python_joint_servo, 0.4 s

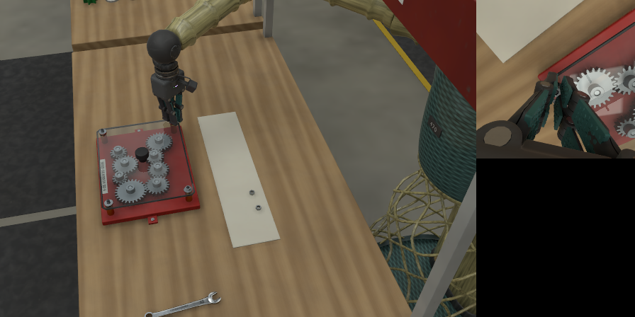R joints 98 50 78 90 96 84 -90, 823 -319 78, -1 1 -100, 78 63 0, 8. Torso joints 621. Base. Camera 904 879 1090, -16 -69 -71, -98 22 0
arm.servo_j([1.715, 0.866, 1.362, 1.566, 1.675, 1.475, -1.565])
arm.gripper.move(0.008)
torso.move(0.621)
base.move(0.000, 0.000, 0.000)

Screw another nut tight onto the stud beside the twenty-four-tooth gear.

arm.servo_j([1.739, 0.861, 1.327, 1.566, 1.688, 1.459, -0.755])
arm.gripper.move(0.000)
